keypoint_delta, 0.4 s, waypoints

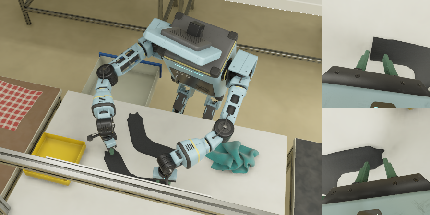R -249 1581 941, 2 100 -5, -48 5 87, 40. L 31 1585 751, -5 100 0, -99 -5 12, 40. Base. Camera 2446, 1 79 61, 100 -1 0

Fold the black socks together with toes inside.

R502529500500500500502500501 L497528499499500498499500499 B500500500
